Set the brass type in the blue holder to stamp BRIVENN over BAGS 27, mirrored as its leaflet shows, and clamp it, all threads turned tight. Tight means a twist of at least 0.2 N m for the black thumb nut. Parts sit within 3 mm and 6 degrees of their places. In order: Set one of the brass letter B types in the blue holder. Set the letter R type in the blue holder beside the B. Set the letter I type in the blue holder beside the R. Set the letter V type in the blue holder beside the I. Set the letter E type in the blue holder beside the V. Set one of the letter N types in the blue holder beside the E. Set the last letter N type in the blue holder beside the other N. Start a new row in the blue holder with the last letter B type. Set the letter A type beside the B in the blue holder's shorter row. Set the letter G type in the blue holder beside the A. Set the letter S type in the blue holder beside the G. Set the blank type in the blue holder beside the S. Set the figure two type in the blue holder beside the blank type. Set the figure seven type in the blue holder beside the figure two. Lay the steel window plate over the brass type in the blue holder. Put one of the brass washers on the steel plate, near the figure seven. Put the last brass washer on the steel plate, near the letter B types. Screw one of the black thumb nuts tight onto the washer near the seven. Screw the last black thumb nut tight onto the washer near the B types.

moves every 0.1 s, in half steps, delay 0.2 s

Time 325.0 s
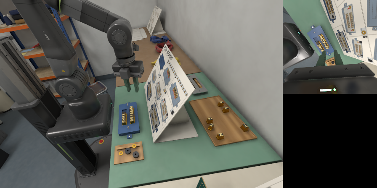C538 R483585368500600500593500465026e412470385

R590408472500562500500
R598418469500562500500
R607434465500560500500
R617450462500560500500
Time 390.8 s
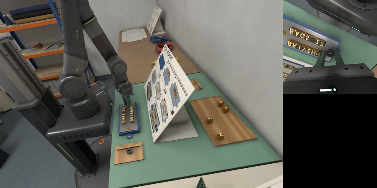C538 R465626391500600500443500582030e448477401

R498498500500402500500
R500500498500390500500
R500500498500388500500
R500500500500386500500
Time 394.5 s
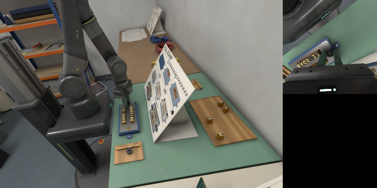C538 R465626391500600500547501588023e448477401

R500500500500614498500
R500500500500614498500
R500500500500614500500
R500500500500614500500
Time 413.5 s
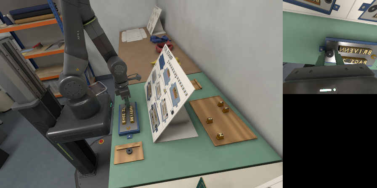C538 R465627391500600500538500408030e449478401

R500500498500384500500
R500500498500384500500
R500500500500386500500
R500500500500392500500
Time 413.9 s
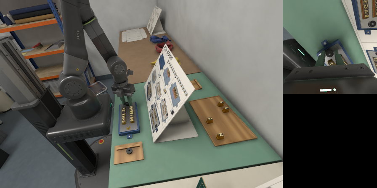C538 R465627391500600500598500481030e449478401

R500500500500414500500
R498500500500444500470
R498500500500472500500
hold
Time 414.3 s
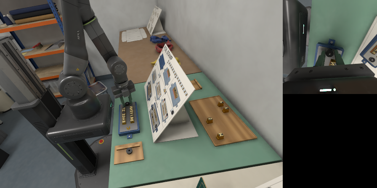C538 R465627391500600500589500546030e449478401

hold
R500498498500504500500
R500498498500518500500
R500498498500540500500
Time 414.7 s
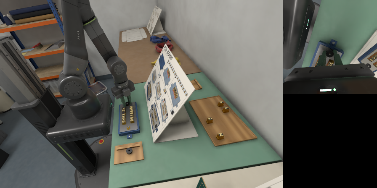C538 R465627391500600500583501556023e449478401

R500498500500572498500
R500498500500598498500
R500498500500612498500
R500498498500614500500
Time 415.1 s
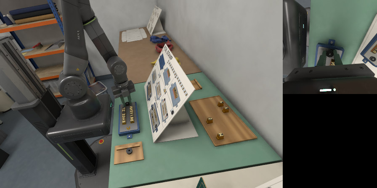C538 R465627391500600500596500529023e449478401

R500498498500614500500
R500498498500614498500
R500498500500616498500
R500498500500616500500
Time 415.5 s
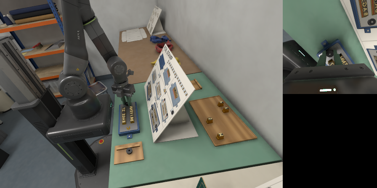C538 R465627391500600500585500447023e449478401

R500498500500614500500
R500498500500614500500
R500498500500614500500
R500498500500614500500
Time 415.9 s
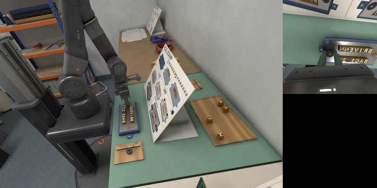C538 R465627391500600500514500401023e449478401

R500498500500616498500
R500498500500616498500
R500498500500614500500
R500498500500608500500
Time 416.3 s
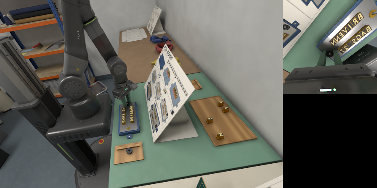C538 R465627391500600500434500425023e449478401

R500498500500584500500
R500498500500558500500
R500498500500532500500
hold
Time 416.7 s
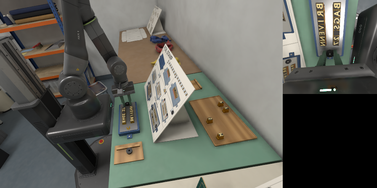C538 R465627391500600500401500490024e449478401

R500498500500504498500
hold
hold
R500500500500502500510
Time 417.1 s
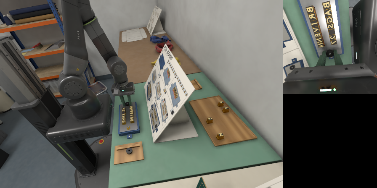C538 R465627391500600500400500503025e449478401

R500500500500502500506
hold
hold
hold
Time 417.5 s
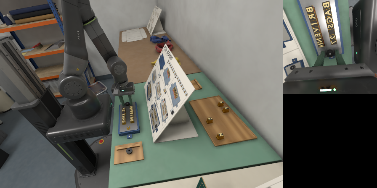C538 R465627391500600500400500504035e449478402

hold
R500496498
R500486498
R500474498500496500500
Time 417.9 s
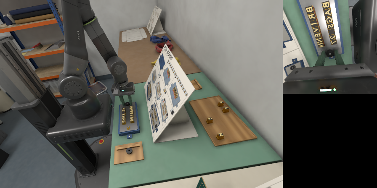C538 R465627391500600500400500504031e449478402

R499474490500482500500
R500480476500466500504
R503490454500438500500
R506496438500414500500
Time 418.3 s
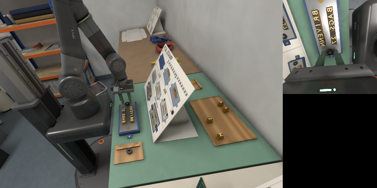C538 R465622389500600500400500495031e442475398

R507498430500404500500
R505500428500400500500
R505500428498400500500
R505500430498400500500
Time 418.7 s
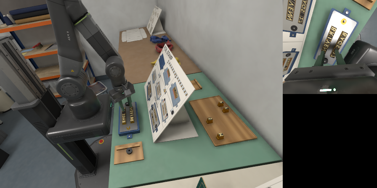C538 R467621376500600501423500437035e442474390

R505500430498402500500
R505500428498402500500
R505500428498400500500
R507500428498398500500
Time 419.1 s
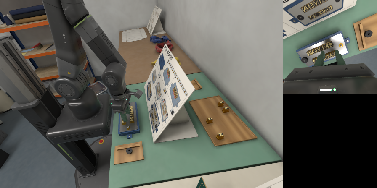C538 R468621360500600501486501401035e445475381

R507500428498396500500
R505500426498394500500
R505500426498394500500
R507500426498392500500
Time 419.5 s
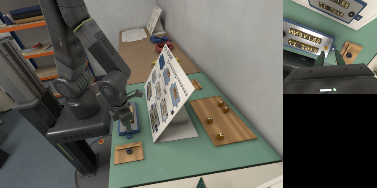C538 R469621345500600501560501420035e447477372

R507500426498394500500
R504508438498412500500
R501518456498436500500
R502522476498462500500
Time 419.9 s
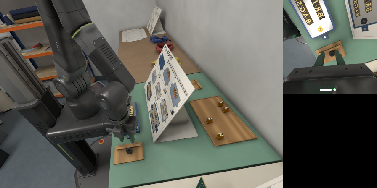C538 R471622329500600501599500485035e448479362

R501520492
R500514500
R500504502498500500500
hold
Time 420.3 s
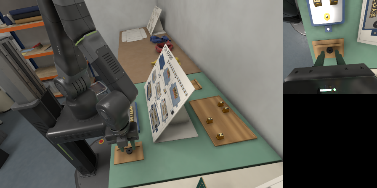C538 R471626324500600500600500509035e453482356

hold
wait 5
R498506502
R498514504
R498520502
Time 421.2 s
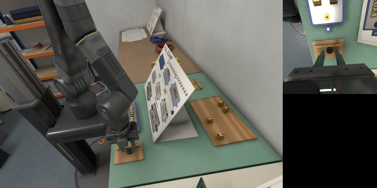C538 R471626324500600500600500509035e454483356

R498520502
R498516502
R500508502
R500502502
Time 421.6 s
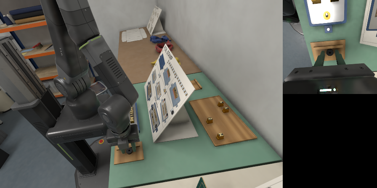C538 R471630324500600500600500509035e457485353

hold
R498500502500500500465
hold
hold
hold
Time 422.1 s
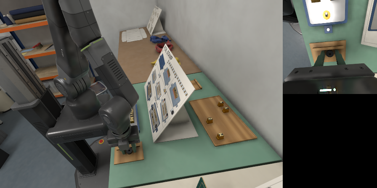C538 R471632324500600500600500509035e458486353

hold
hold
R500482500
R500462502500498500500
R497448514500486500500
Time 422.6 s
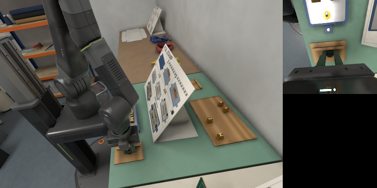C538 R471632324500600500600500509025e458486353

R498446530500468500500
R496464558500440500500
R494486582500416500500
R492500592500404500500
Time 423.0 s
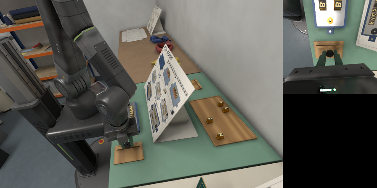C538 R471622327500600500598500521025e449480360

R492504588502406500500
R493508566502428500500
R497510542502456500500
R499506520502478500500
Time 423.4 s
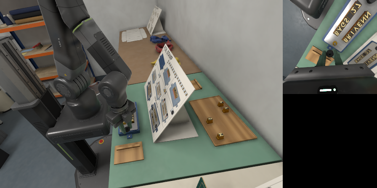C538 R469621345500600499563501577025e446476372

hold
hold
R498506500
R498510502500502500500
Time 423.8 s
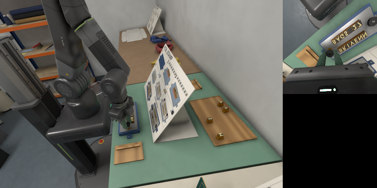C538 R469622351500600500545500589025e447476374

R500512502
R500512502
R500512500
R498512500
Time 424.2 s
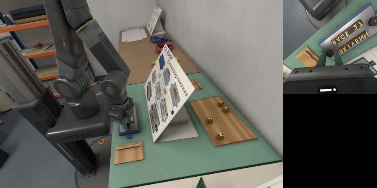C538 R469624351500600500546500589025e450478373

hold
hold
R498502500500518500500
R500502500500542500500
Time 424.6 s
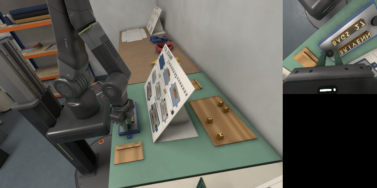C538 R469626351500600500546500589025e453479372

R500502500500572500500
R500502500498596500500
R500502500500610500500
R500502500500614500500
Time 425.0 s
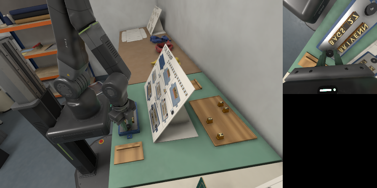C538 R469626351500600500571500571025e453479372

R500502500500616500500
R500502500500616500500
R500502500500614500500
R500502500500614500500
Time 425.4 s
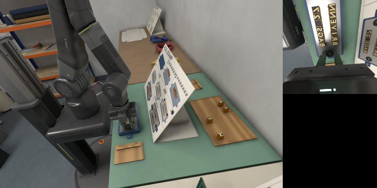C538 R469626351500600500600500495025e453479372

R500502500500616500500
R500502500500616500500
R500500500500614500500
R500500500500614500500
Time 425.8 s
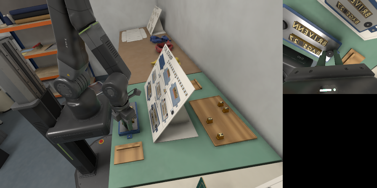C538 R469626351500600500561500421025e453479373

R500500498500616500500
R498500498500614500500
R498500500500614500500
R498500500500614500500
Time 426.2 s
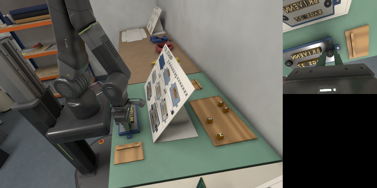C538 R469626351500600500479500402025e453479372

R498500500500614500500
R498500500500614500500
R498500500500614500500
R498500500500614500500
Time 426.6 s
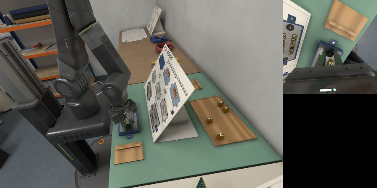C538 R469626351500600500412500452025e453479372

R498500500500612500500
R498500500500612500500
R498500500500614500500
R498500500500614500500
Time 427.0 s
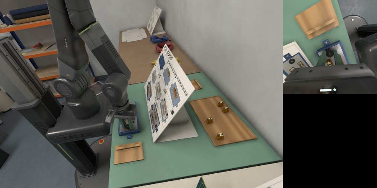C538 R469626351500600500406500535025e453479372

R498500500500612500500
R498500500500606500500
R498500500500582500500
R498500500500554500500
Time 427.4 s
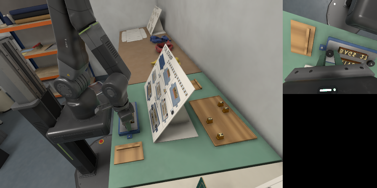C538 R469626351500600500465500594025e453479372

R498500500500528500500
hold
hold
R498500500500500500510
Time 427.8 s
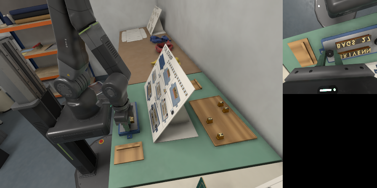C538 R469626351500600500509500600025e453479372

R498500500500500500506
hold
hold
R500498500500496500500
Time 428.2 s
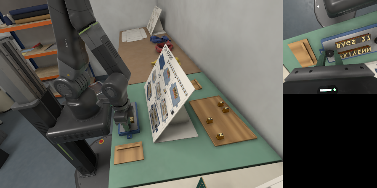C538 R469626351500600500510500599034e453479372

R502498500500480500500
R502500500500460500500
R500500502500428500500
R500500502500402500500
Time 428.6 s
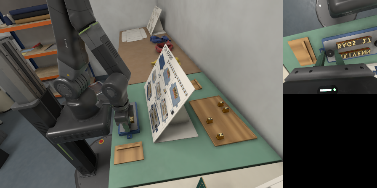C538 R469626351500600500495500600031e453479372

R498500500500390500500
R498500500500388500500
R498498502500386500500
R500498502500386500500
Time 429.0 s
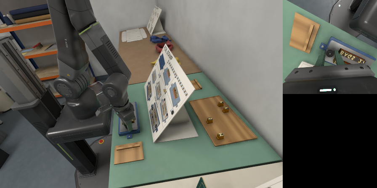C538 R469626351500600500433500574031e453479372

R500500500500386500500
R500500500500386500500
R500500500500386500500
R500500500500386500500
